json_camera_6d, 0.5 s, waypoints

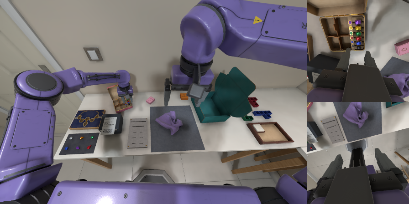R 96 -2 344, 0 63 78, 100 2 -2, 94. L -185 -9 739, -4 64 77, 98 -12 15, 42. Base. Camera 645, 0 -63 -78
{"right": {"position": [0.096, -0.002, 0.344], "rotation": [0.026, -0.775, 0.632, 1.000, 0.020, -0.016], "gripper": 0.094}, "left": {"position": [-0.185, -0.009, 0.739], "rotation": [-0.193, -0.761, 0.619, 0.980, -0.124, 0.153], "gripper": 0.042}, "base": [0.000, 0.000, 0.000]}

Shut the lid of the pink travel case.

{"right": {"position": [0.095, -0.002, 0.344], "rotation": [0.026, -0.775, 0.632, 1.000, 0.020, -0.017], "gripper": 0.094}, "left": {"position": [-0.200, -0.035, 0.722], "rotation": [0.166, -0.763, 0.625, 0.981, 0.192, -0.026], "gripper": 0.050}, "base": [0.000, 0.000, 0.000]}
